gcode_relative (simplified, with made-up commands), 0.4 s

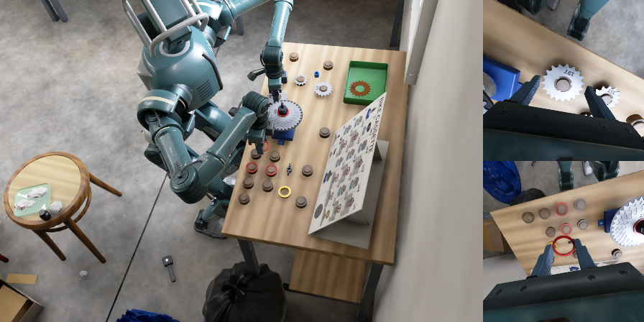R 357 -198 184, 0 0 -100, -3 100 0, 41. L 316 135 32, 0 0 -100, -24 97 0, 87. Base. Camera 691 -1012 1462, -25 48 -84, 95 27 -13

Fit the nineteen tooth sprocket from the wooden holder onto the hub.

T1 G91 G1 X0.0 Y0.0 Z0.0 A0.0 B0.0 C0.0 S31.4
T2 G91 G1 X-0.3 Y-0.5 Z-7.4 A0.0 B0.0 C0.3 S86.6
